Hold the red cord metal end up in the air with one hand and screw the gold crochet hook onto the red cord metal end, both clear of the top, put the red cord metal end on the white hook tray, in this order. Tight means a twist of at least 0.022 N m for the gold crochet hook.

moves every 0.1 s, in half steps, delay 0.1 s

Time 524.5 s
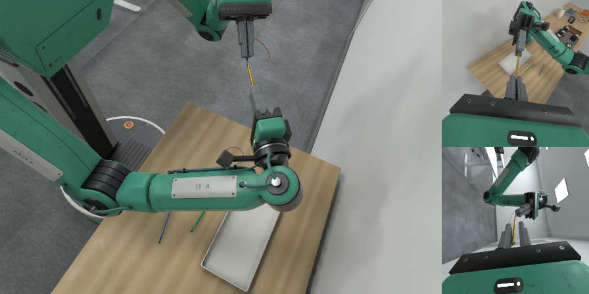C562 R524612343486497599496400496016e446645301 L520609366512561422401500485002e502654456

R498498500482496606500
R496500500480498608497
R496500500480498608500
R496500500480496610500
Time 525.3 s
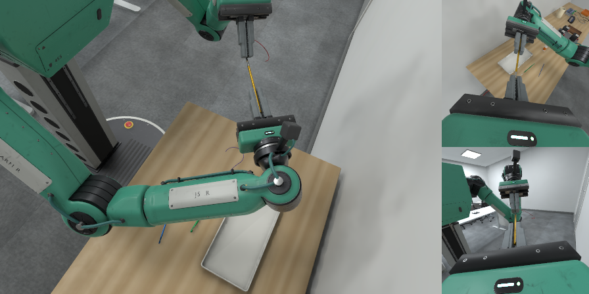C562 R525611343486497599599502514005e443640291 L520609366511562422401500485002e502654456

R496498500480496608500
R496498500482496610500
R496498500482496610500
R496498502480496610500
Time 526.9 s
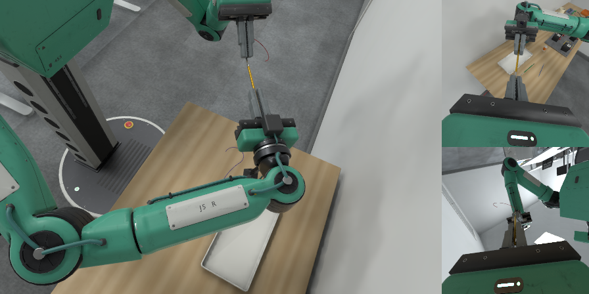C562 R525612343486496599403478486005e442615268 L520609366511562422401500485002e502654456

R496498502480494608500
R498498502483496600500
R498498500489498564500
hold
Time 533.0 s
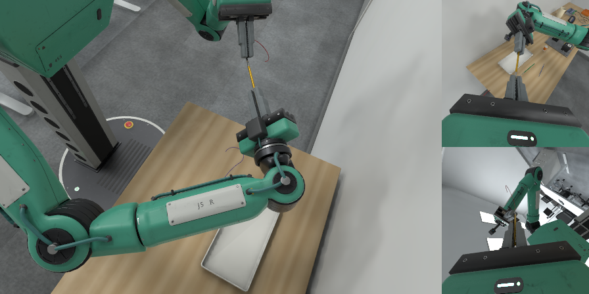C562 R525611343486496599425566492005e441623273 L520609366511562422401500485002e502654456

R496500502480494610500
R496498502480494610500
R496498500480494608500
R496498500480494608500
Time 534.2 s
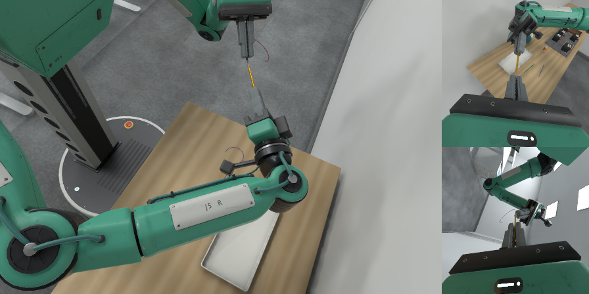C562 R525611343485497599450414490005e443606265 L520609366512561422401500485002e502654456

R498500500518504394500
R498498500518504392500
R498498502518504390500
R498498502518502390500
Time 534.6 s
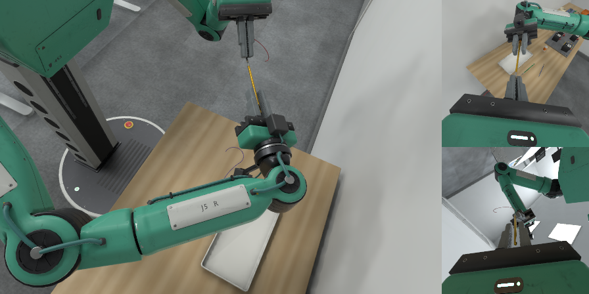C562 R525612343486497599406471485016e442614268 L520609366512562422401500485002e502654456

R498498502520502390500
R498498500520504390500
R496498500520504390500
R496498500518504390500
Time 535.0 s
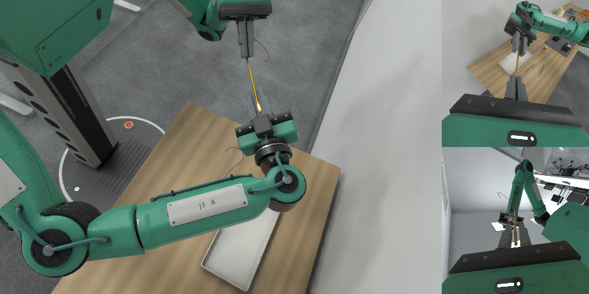C562 R525612343485497599415552489016e442622272 L520609366512562422401500485002e502654456

R498498502518504390500
R498498502520502390500
R498498500520502392500
R496498502518504392500
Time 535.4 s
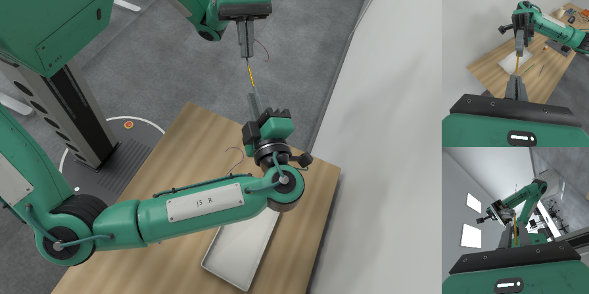C562 R525612343485497599481598500016e442629277 L520609366512562422401500485002e502654456

R496496502518504390500
R496498500520502390500
R498498500520502390500
R498498502518504390500
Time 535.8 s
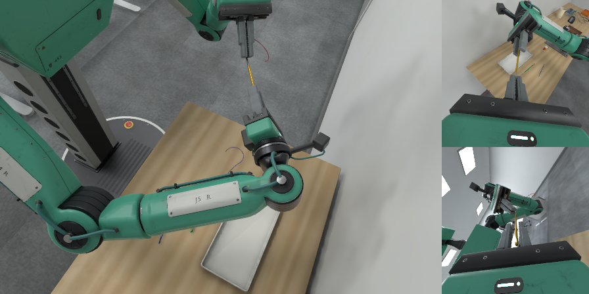C562 R525612343485497599559580511016e442635283 L520609366512562422401500485002e502654456

R498498502518504390500
R496498500520502390500
R498498500520502390500
R498498500518502390500
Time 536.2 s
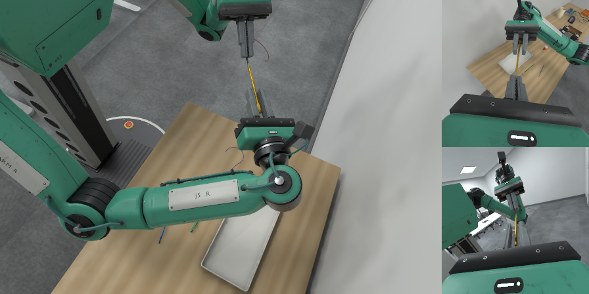C562 R525612343486497599599509515016e443640289 L520609366512561422401500485002e502654456

R498498500518504390500
R496498500518504390500
R496498500518502392500
R498496502518502390500
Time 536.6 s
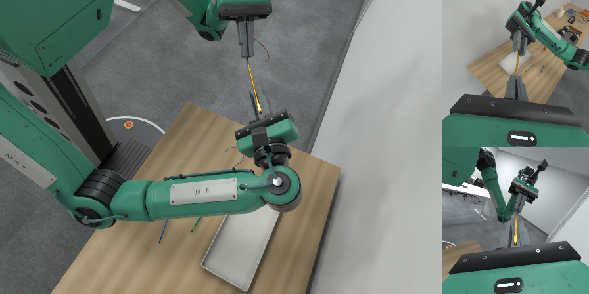C562 R525612343486497599573432508016e444643295 L520609366512561422401500485002e502654456

R498498502518502390500
R496498500518502398500
R496498498511502436500
R498498500
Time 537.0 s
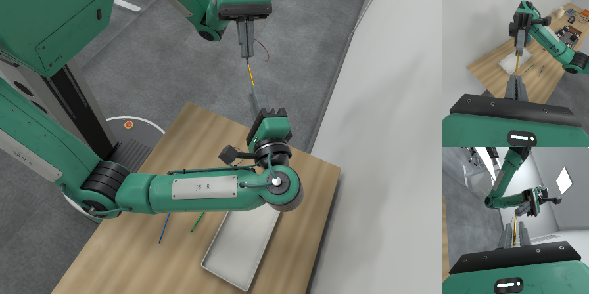C562 R525612343486497599502400497016e445645301 L520609366512561422401500485002e502654456

R498498500500500496500
hold
hold
R498498500493498544491
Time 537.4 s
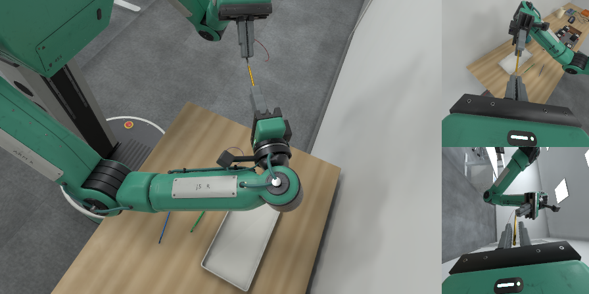C562 R525612343486497599491400496016e446645302 L520609366512561422401500485002e502654456

R498498500485498588500e500492486
R496498500482498606500
R496500502482496608497
R496500500482496610500
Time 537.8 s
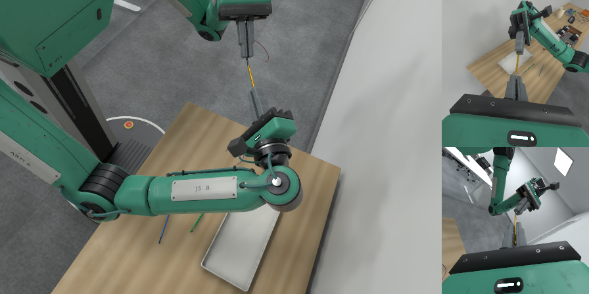C562 R525612343486497599552414504005e445644299 L520609366511562422401500485002e502654456

R496500500480496610500
R496500502480496608509
R496500502478494608500
R496500502480494610500
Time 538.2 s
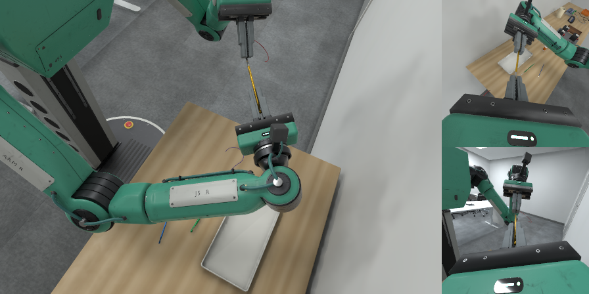C562 R525612343486496599597481513005e443642293 L520609366511562422401500485002e502654456

R496498502480496610500
R496498500480496610500
R496498500480494608500
R496498502482496608500
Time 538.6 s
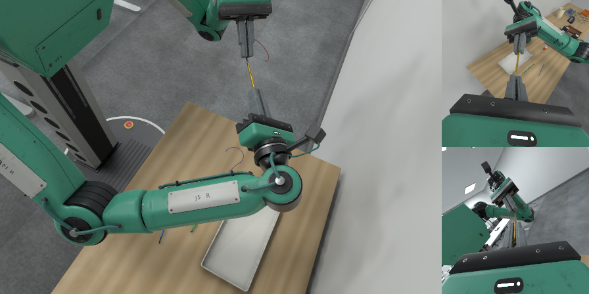C562 R525612343486497599579560513005e442637286 L520609366511561422401500485002e502654456

R496498502482496610500
R496498502480496610500
R496498502480496608500
R496500502480496608500
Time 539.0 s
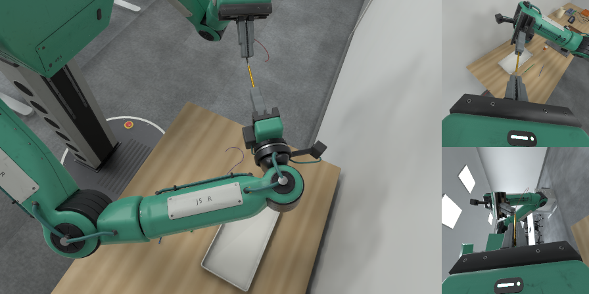C562 R525611343485497599509600505005e442632280 L520609366511562422401500485002e502654456

R498500502480496610500
R498498502478496610500
R498500502478496608500
R496500502478496608500
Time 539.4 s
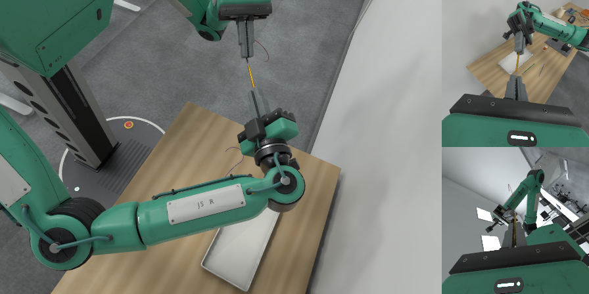C562 R525611343486496599432573493005e442626274 L520609366512562422401500485002e502654456

R496500502478496610500
R496500502478494610500
R496500502480494608500
R496498502480494608500
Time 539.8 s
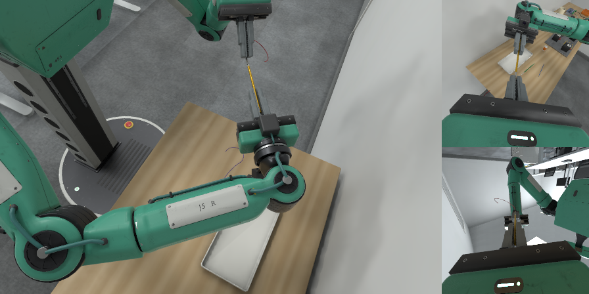C562 R525611343486497599401499486005e442618269 L520609366511562422401500485002e502654456

R496498500480494610500
R496498502480496610500
R496498502482496602500
R498498502489498562500
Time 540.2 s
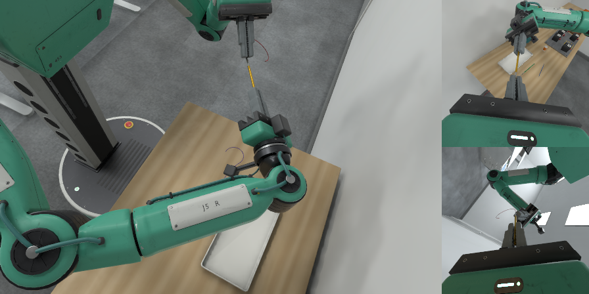C562 R525612343486497599435425488005e442609266 L520609366511562422401500485002e502654456

R498498500496500522500
hold
hold
R498498502507502454511
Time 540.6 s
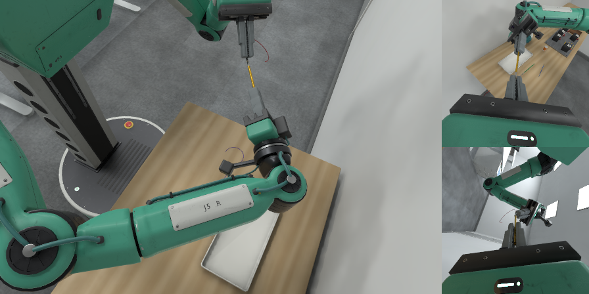C562 R525611343486497599450414490005e443606265 L520609366511562422401500485002e502654456

R498498502515502412500
R498498502518502394500
R498498500518504392500
R496498502520504390500
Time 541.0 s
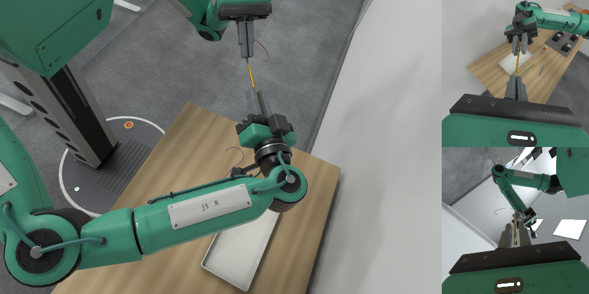C562 R525611343485497599409461485016e442612267 L520609366512561422401500485002e502654456

R496498502520504390500
R498498500518504390500
R498498500518504390500
R498498502520502390500
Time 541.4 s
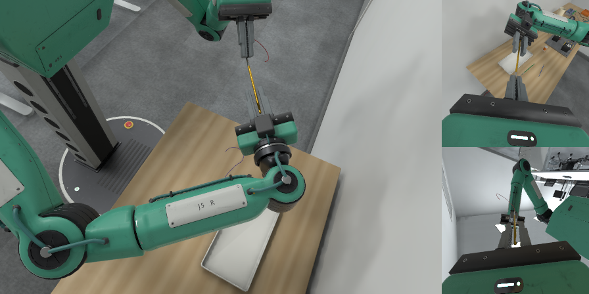C562 R525611343486497599410543488016e441620271 L520609366512562422401500485002e502654456

R498498502520502390500
R498498500518504392500
R496498500518504392500
R496496500520504390500
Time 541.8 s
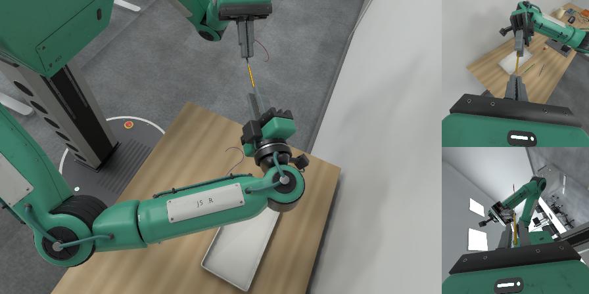C562 R525612343486497599470595498016e442628276 L520609366512561422401500485002e502654456

R496498502520502390500
R498498502518502390500
R498498502518504390500
R498498500520504390500
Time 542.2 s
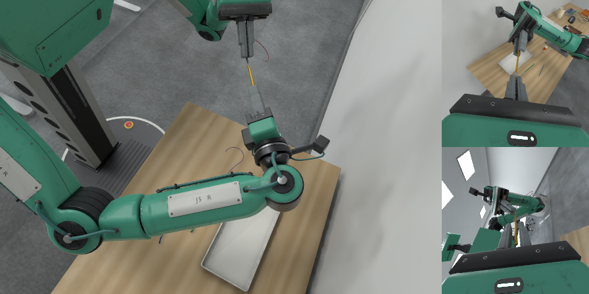C562 R525612343485498599550586510016e442634282 L520609366512562422401500485002e502654456

R498498500520502390500
R498498500518502390500
R496498502518504390500
R496498500520504390500
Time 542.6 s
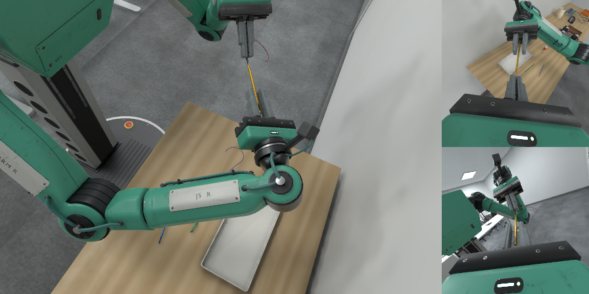C562 R525612343486497599597519515016e443639288 L520609366512562422401500485002e502654456

R498498500518502392500
R498498500518502392500
R498498502518502390500
R496498500518502390500
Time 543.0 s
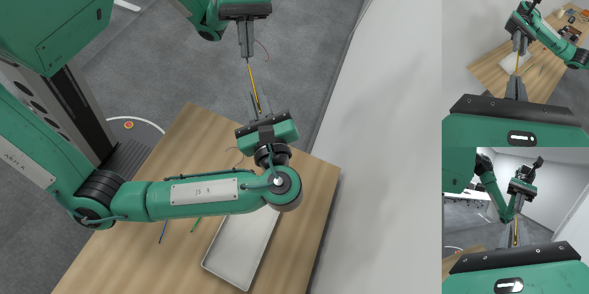C562 R525612343486497599580441510016e444642294 L520609366512561422401500485002e502654456

R496496500518502390500
R496498500520502390500
R498498502518502398500
R498500500511502436500
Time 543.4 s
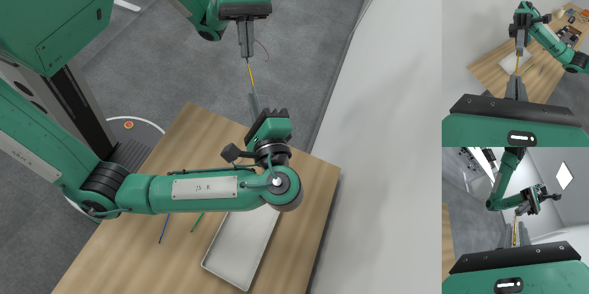C562 R524612343485497599511401498016e445645300 L520609366512561422401500485002e502654456

R498498500
R496498500500500496500
hold
hold
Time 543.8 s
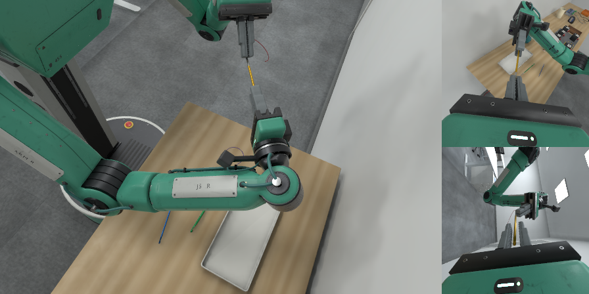C562 R524612343485497599491400496016e446645302 L520609366512561422401500485002e502654456

R498498500493500544491e502496496
R498498500485498588500
R498498500482496606500
R498500500482496608497
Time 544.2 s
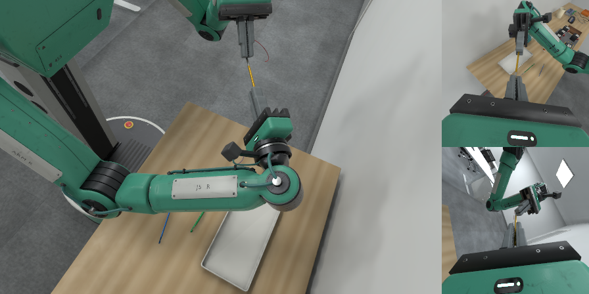C562 R525611344485497599533406502005e445645300 L520609366512561422401500485002e502654456

R496500500480498608500
R496500500480498610500
R496500500480496610509
R496500500478494610500
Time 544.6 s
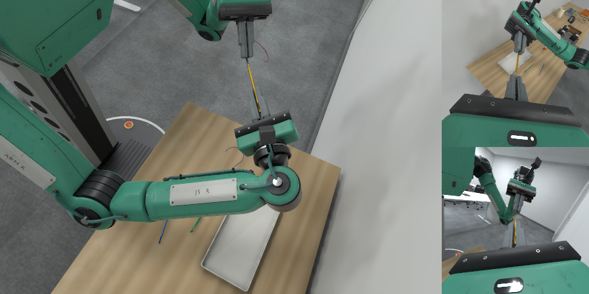C562 R525611343486496599591461511004e444643294 L520609366511562422401500485002e502654456

R496500500478494608500
R496500500480496608500
R496498500482496610500e500482478
R496498500482496610500
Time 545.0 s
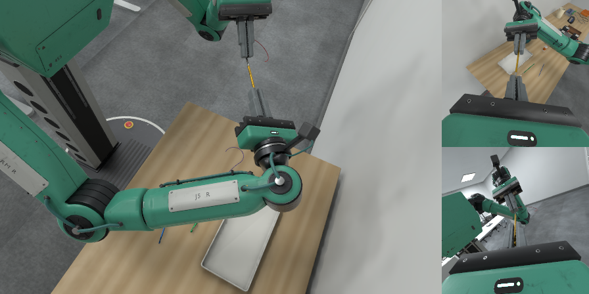C562 R525612343486497599590542514005e443638288 L520609366511561422401500485002e502654456

R496498502480496610500
R496498500480496608500
R496498500482496608500
R498498500482496610500
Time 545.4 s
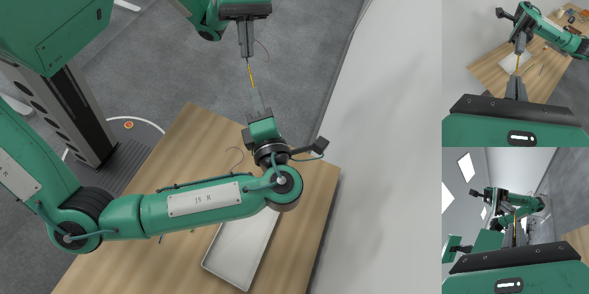C562 R525612343486497599529595507005e442634282 L520609366511561422401500485002e502654456

R498498500480496610500
R498498502478496608500
R496500502478496608500
R496500502480496610500
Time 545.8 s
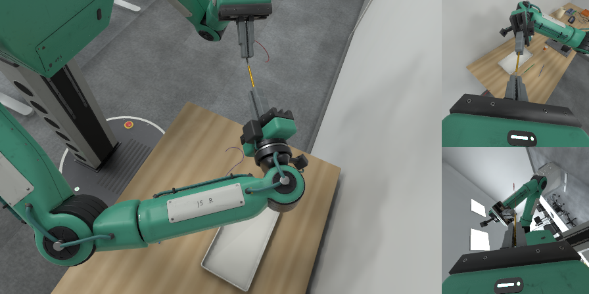C562 R525611343485496599449586496005e442628276 L520609366511562422401500485002e502654456

R498500500478496610500
R498500500478496608500
R496500500478496608500
R496500502480494610500
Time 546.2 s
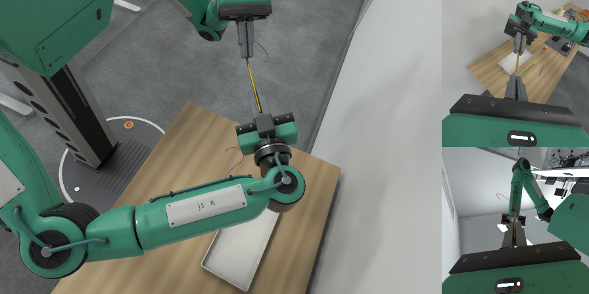C562 R525611343486497599403520487005e441621271 L520609366511562422401500485002e502654456

R496498502480494610500
R496498502480494608500
R496498500482496608500
R496498500482496602500
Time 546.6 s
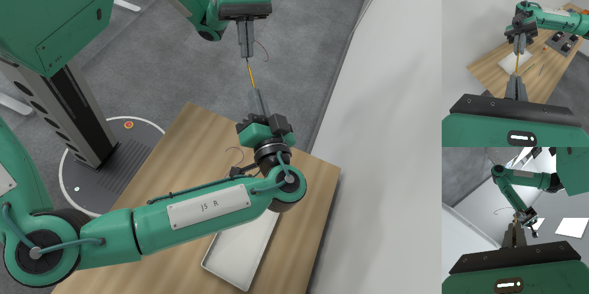C562 R525611343486497599421441487005e442612267 L520609366511561422401500485002e502654456

R498498500489496564500
R498498500496498522500
hold
hold
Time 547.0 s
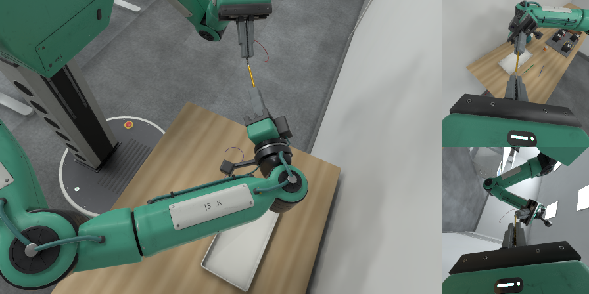C562 R525611343485497599450414490005e443607266 L520609366512561422401500485002e502654456

R496498502507502456511
R496498502515504412500
R498498502520502394500
R498498500518502392500
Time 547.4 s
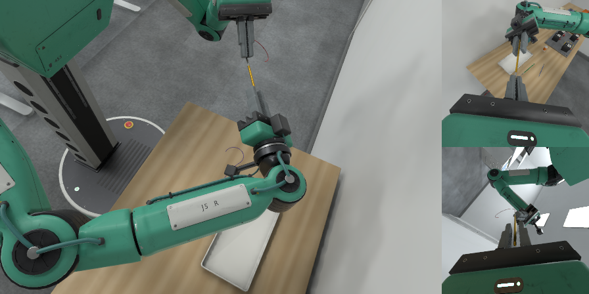C562 R525611343486497599419443486016e442610266 L520609366512561422401500485002e502654456

R498498502518504390500
R496498502520504390500
R498498500520504390500
R498498500518504390500
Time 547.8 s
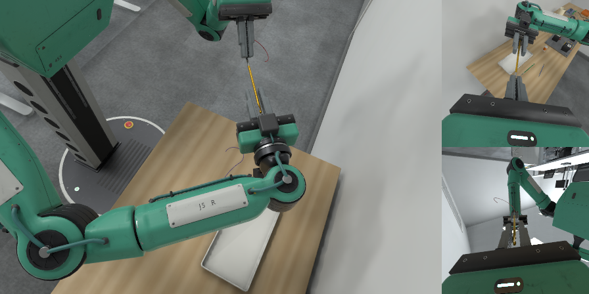C562 R525612343485497599404523486016e442619270 L520609366512562422401500485002e502654456

R498498502518504390500
R498498502520502390500
R498498500520502390500
R496498500518504392500
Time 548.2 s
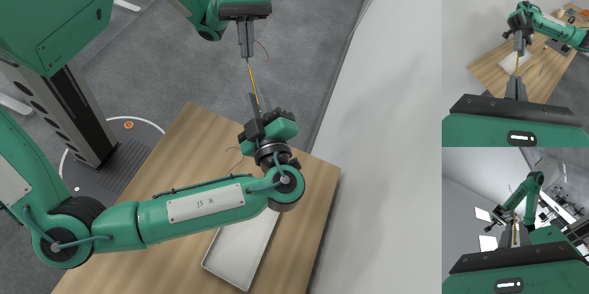C562 R525612343485497599452588495016e442626275 L520609366512562422401500485002e502654456

R496498502518504392500
R496498502520502390500
R498498500520502390500
R498498500520504390500
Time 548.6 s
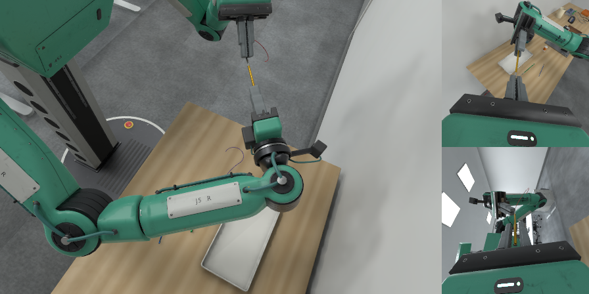C562 R525612343485497599532595508016e442633281 L520609366512562422401500485002e502654456

R498498500518504390500
R498496502518504390500
R498496502520502390500
R496498500520502390500
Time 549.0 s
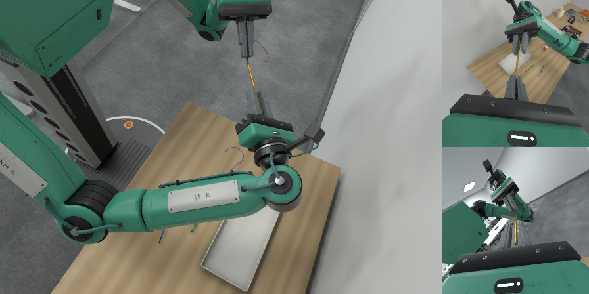C562 R525612343486497599591539514016e443638287 L520609366512562422401500485002e502654456

R496500500518502392500
R498498500518504390500
R498496500518504390500
R496498500518502390500
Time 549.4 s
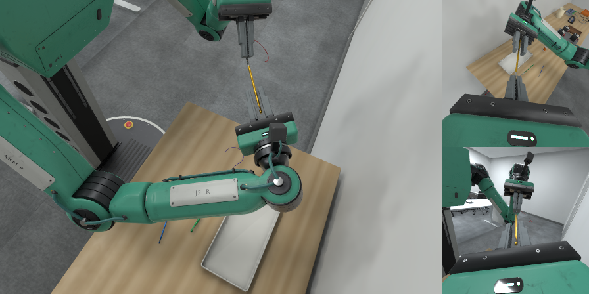C562 R525612343486497599590458512016e444642293 L520609366512561422401500485002e502654456

R496498502518502390500
R498498502520502390500
R498498500518502390500
R498498500516502398500
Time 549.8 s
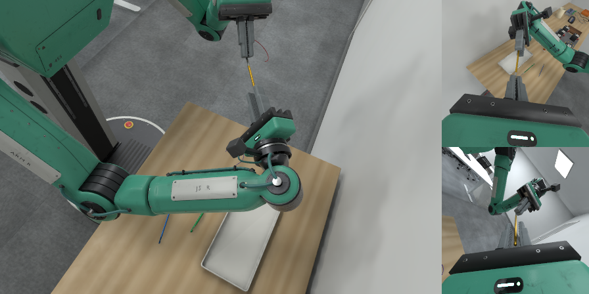C562 R525612344485497599530405501016e445644299 L520609366512561422401500485002e502654456

R496498500511502436500
hold
R496498500500500496500
hold
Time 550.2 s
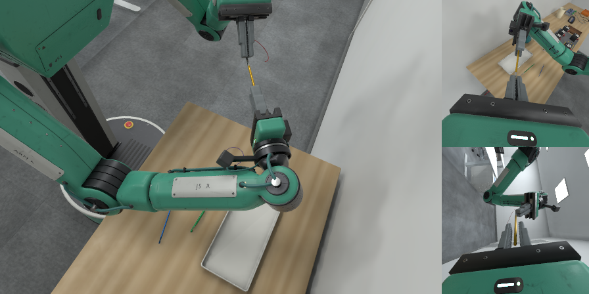C562 R524612343486497599492400496016e446646302 L520609366512561422401500485002e502654456

R498498500
R498498500500500508491
R498498500493498544500
R498498500487498582500e500494486
